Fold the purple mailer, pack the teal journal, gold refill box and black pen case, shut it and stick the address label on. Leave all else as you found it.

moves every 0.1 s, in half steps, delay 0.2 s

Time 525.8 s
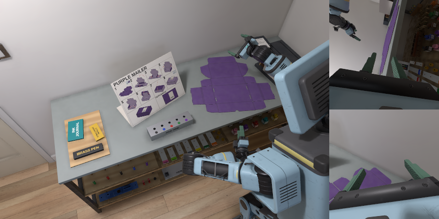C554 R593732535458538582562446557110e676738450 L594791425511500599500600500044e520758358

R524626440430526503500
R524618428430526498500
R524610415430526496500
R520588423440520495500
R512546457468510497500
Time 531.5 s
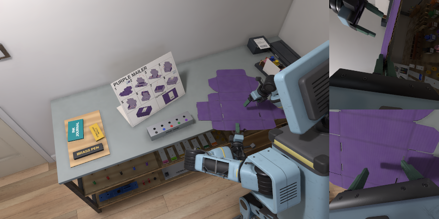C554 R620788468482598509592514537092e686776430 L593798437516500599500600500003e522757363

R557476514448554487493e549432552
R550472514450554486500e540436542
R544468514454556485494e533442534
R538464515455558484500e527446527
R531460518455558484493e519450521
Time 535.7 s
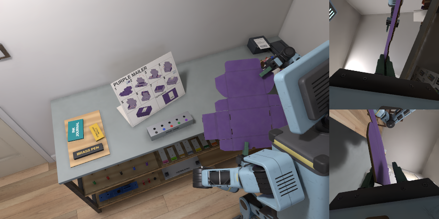C554 R619744480421527445504413452044e711742452 L598789403509440579494579561003e532777348

R500500500500500500471
hold
hold
hold
hold
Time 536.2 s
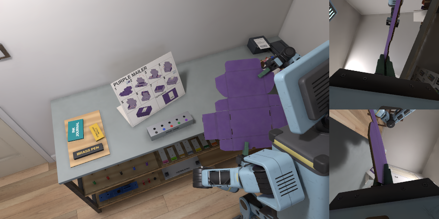C554 R619744480421527445504413451002e711742452 L598789403509440579494579561003e532777348

hold
R499488496511500503500 L499496502483500499500
R497478497522500504500 L498494507465500496500
R495484510524498503500 L496496520459500496500
R490498530522498504500 L494502535456498495500
R488510543522496504500 L491506547455496495500e478474505
R487512546524496503500 L491504553455496495500e481474512
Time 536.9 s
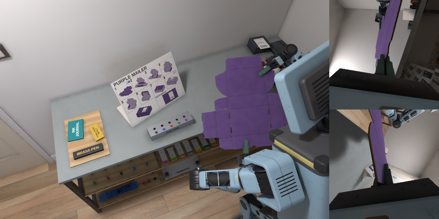C554 R618741482420533449506421439002e712740453 L598789406507460591495591540003e528774345

R488512543526496502500 L490504555456496493500e484476515
R490514541526496502500 L489506554456494493500e486476521
R490516536524496503500 L490504555456494493500
R492520536524496503500 L490504557454494493500
R491522532524496503500 L490502557456492493500
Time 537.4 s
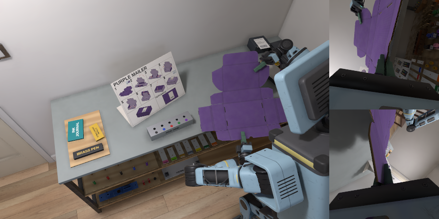C554 R615744494421541455510437423002e702734455 L596790420504500600500600500003e522767348

R492526530524496503500 L489504560458492492500
R494530527524494503500 L488506562458492492500e501462556
R493534525522494504500 L488508562456492493500e502456562
R495536525521494502500 L488510564456492493500e508456560
R496534520523494501500 L491512559460492491500e511460557
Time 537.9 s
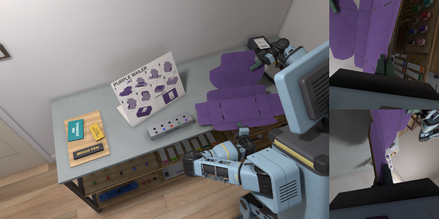C554 R613750503420547464515457411002e694730456 L594792435503540592505592460003e520758358

R500518500521496502500 L491506540470492492500e508470539
R506504477520496502500 L495500516482494495500
R511494467518498505500 L495500506489494497500
R511494467518496503500e563520495 L495500504489494499500
R509494462520496504500 L493500504487494498500
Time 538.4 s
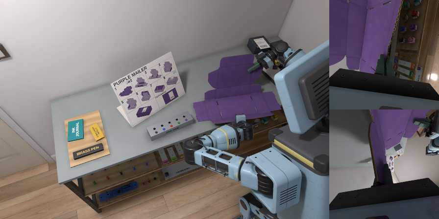C554 R612755504419552473517477404002e697734455 L593793444504563578511577437003e521749369

R513494446525496505500 L493500504484494496500
R516502430522496504500 L494500506482496497500
R519512425 L494502506484496496500
R517530426 L494502506486494496500
R512546431 L492502507487492498500
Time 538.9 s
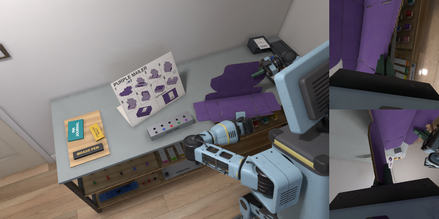C554 R615755491417553485517498401002e717741452 L593792445506572569512568428003e521745372

R510556445491494499500 L490502507489492499500
R508554466
R504544486 L489506505498494499500
R504540493
R504544493
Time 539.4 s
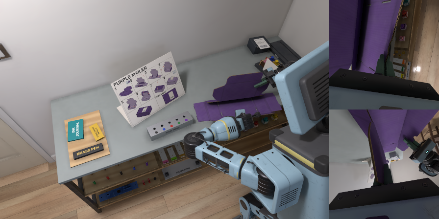C554 R617761478416553485517498401002e727746447 L593792445507577563512562423003e522742374

R504548493 L489504505
R505552494
R503554495
R503556495
R503554497
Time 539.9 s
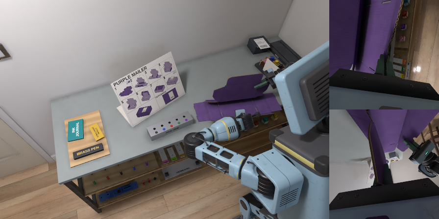C554 R618762477416552485517499401003e728747446 L593792445507577563513562423003e522742375

hold
hold
hold
hold
hold
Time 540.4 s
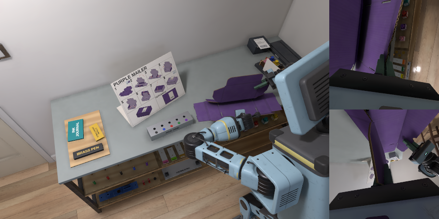C554 R618763477416552485517499401003e728748446 L593792445507577563513562423003e522742374

hold
hold
hold
hold
hold
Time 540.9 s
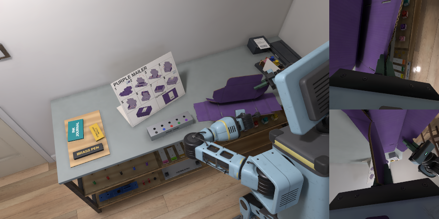C554 R618763477416552484517498401002e728748446 L593792445507577563513562423003e522742374

hold
hold
hold
hold
hold
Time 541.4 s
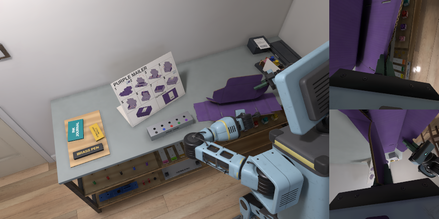C554 R618764477416552484517498402003e728748446 L593792445507577563513562423003e522742374

hold
hold
hold
hold
hold
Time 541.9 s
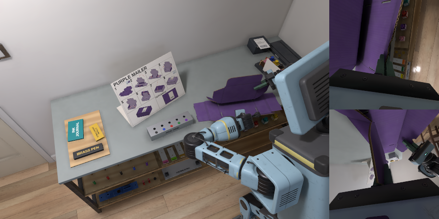C554 R618764477416552484517497402003e728748446 L593792445507577563513562423003e522742374

hold
hold
hold
hold
hold
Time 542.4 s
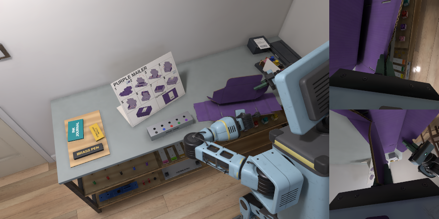C554 R618764477416552484517497402003e728748446 L593792445507577563513562423003e522742374

hold
hold
hold
R502518512e493496504 L488502510478494496500
R499498523497496497500e485486511 L486500515458494494500
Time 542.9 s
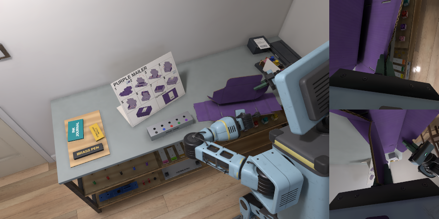C554 R618764477416552484517497402003e728748446 L593792445507577563513562423003e522742374

R495484533495500497500 L478500517450496494500
R492474536495506497500 L472500517450502493500
R490476536493508496500 L467502516450504493500
R493482538490506495500 L470504518450502494500
R495488537486506496500 L472504519449502497500
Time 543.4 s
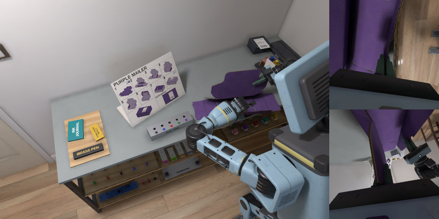C554 R615759483416552485513493401003e724745448 L590791449514594531512529405003e524734381

R497492537484506496500 L472504519449504497500
R498494534486506496500 L472506517449504499500
R500496534487506498500 L474506516452502500500
R501498531489504497500 L478506515458502500500
R504500526491502497500 L481508512465502500500
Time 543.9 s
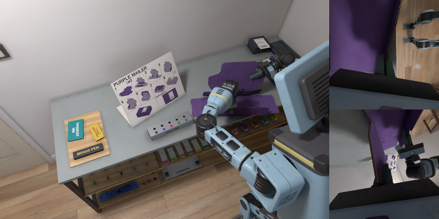C554 R612756493415551486505481402003e717742451 L585791453518597485504484401003e536731393

R503500522491502499500 L480508510467502502500
R503498510504504499500 L478506505480502502500
R503496491522506497500 L478504503501504502500
R501494470539508496500 L473504500518506503500
R500496460547508496500 L472504498528506502500e427494466
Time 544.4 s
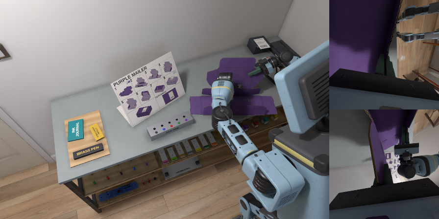C554 R611756497415551489499478402002e713741452 L582791457518591462498461408003e555731403

R499502456548508494500 L472504498531506499500
R497506455548508494500 L472504498531506499500
R496508459544506493500e527492494 L472504498530506497500
R494508468534506494500e513500496 L472504498529506497500
R498504492510506497500e496518495 L473506500518504499500
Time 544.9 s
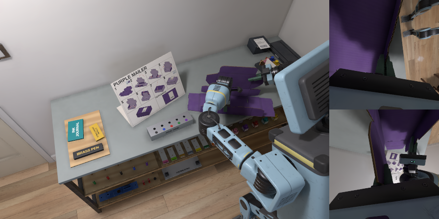C554 R609756486416551519490520402002e726742449 L577790457516598487489489401003e539729395

R502498520479506500500e483518499 L476506503506504498500
R509496541459504504500e479500506 L481506506
R512496546452500506531e478494509 L486506502498498501500
R511498534464498505500
R507498515484498501500
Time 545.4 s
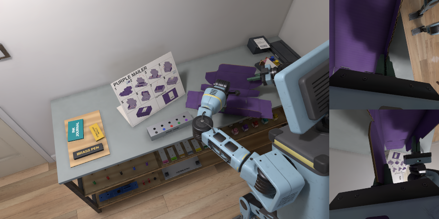C554 R609755489417552518484509402002e724744449 L574791458517598498482501402003e531730389

hold
hold
R516492499
R542476495
R560464492
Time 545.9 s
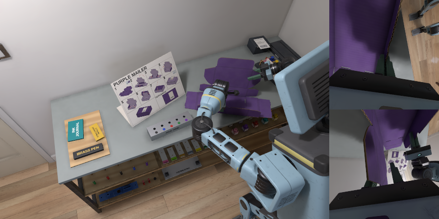C554 R610755492416553511485497401034e722743450 L572791457518598498484501401003e531730389

R564460491
R562462491
R560462490
R541478471513492494500
R512504444533482484497
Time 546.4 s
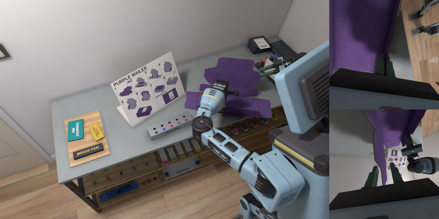C554 R626745490416553512484497401033e734740447 L572791457518598498484501401003e531730389

R490522426545476476500e515488495
R486526421549474475492e508486500
R487532423549474475500
R488542428549474475493
R488548433549474475500
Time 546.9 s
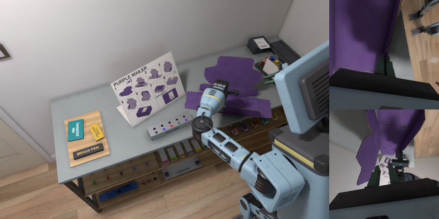C554 R628747473423562517505532405023e741736445 L572791457518598498484501401003e531730389

R489554436549474475494
R491560442549472475500
R490564447549472475496
R491568450549474475500e476526503
R492570452549474476495e471530501
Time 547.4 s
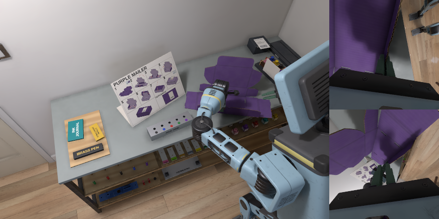C554 R625762456433568529537565434004e738739445 L572791457518598498484501401003e531730389

R492570454549474476500e468538499
R492570454549474475500e463542497
R491568457549474475500e461542495
R491568457549474476500e460544491
R494550466536482482500
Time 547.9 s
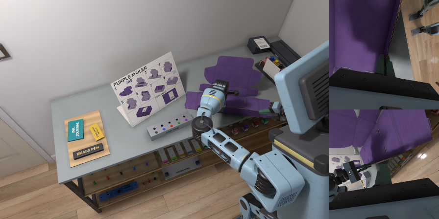C554 R623780443439565544565574481000e730748445 L572791457518598498484501401003e531730389

R497520484517492493500
R499504498
hold
hold
hold
hold
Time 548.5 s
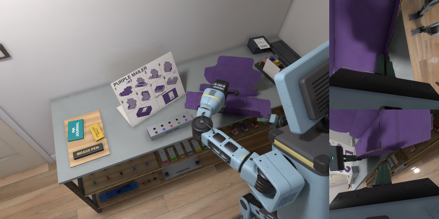C554 R622788437440561551573569503000e724755444 L572791457518598498484501401003e531730389

R499500502
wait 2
R501500504
R504502526500496500500 L498506501
R506506548500490500500 L498508501
R510508560500488500500
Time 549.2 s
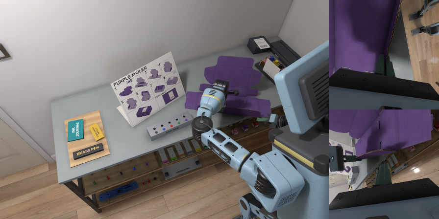C554 R622788438440561551573569503000e724755444 L572791457518598498484501401003e531730389

R508506560500486500500e539458503
R497502564499484498500e526456509
R485500567500482500500e510458512
R467498562500480500500
R453500550500478500500
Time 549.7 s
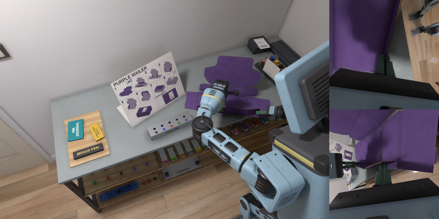C554 R623790453435562544572568512000e734746445 L572791458518598498484501401003e531730389

R442500530499478498500
R440502514499480496500
R443502499499482496500
R448504487499482498500e451482519
R456504478499482498500
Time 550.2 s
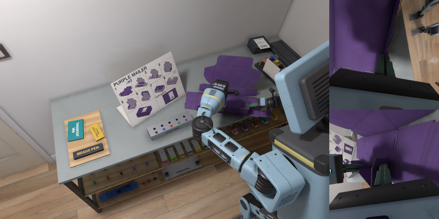C554 R611790463428563530569567525000e725739450 L572791458518598498484501401003e531730389

R468502476499484498500
R483502484
R500500494
R538496501500504500500
R576490508501508502500
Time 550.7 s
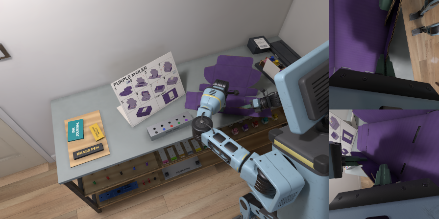C554 R601791459426564520566566535000e716735454 L572791458518598498484501401003e531730389

R593490517501512504500e594492473
R592490528501512504500e587488469
R582494544501512504500e577484470
R575498559501512504500e563482472
R566500572501512504500e549482476
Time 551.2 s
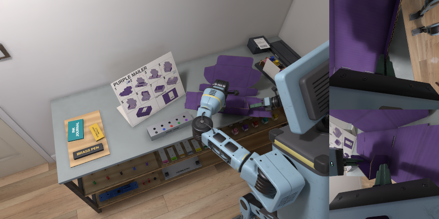C554 R619788462426562526567568530000e734734448 L572791458518598498484501401003e531730389

R561502577501512504500e538480482
R560504580501512504500e527478487
R556502581501512504500e522482489
R534508582e497480505
R506514580e466474525
